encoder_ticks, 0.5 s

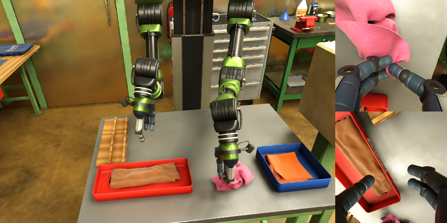R joints -3 32 104 -11 -97 -167, 646 -212 1003, 0 0 -100, -97 26 0, 49, tips 0 -34 145, 12 33 147, -12 33 146. L joints -15 49 56 -16 -67 -156, 784 66 911, 1 0 -100, 99 13 1, 0, tips 0 5 142, 12 -7 145, -12 -7 145. Torso joints 563. Base. Camera 1372 -87 1560, -84 -5 -54, -3 100 -4
2013,2412,3235,1918,939,144,49,0,-34,145,12,33,147,-12,33,146,1881,2604,2682,1868,1289,269,0,0,5,142,12,-7,145,-12,-7,145,563,0,0,2048

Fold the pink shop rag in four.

2013,2412,3234,1918,940,144,50,0,-34,146,12,32,147,-12,32,147,1873,2556,2884,1865,1166,236,0,0,-10,134,12,6,139,-12,7,139,563,0,0,2048
